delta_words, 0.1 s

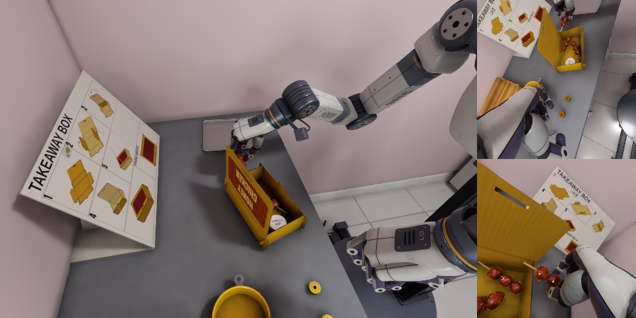R 10 498 487, -23 97 -3, -96 -24 -13, 10, tips 15 29 124, 16 64 126, 7 44 63, -10 43 56, -22 42 51. L 244 402 143, 28 95 -14, 86 -31 -41, 32, tips 15 -15 108, 16 -79 109, 6 -44 74, -10 -40 66, -21 -39 59. Base. Camera 593, 1 72 69, 100 -1 0

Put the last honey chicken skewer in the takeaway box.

R right 21 down 1 near 51 tipnear 1 tipleft 3 close 10t501514496i502486496m500500500r500500500l500500500 L tipaway 0 open 1t500500500i500499500m500500500r500500500l500500499 B500500500
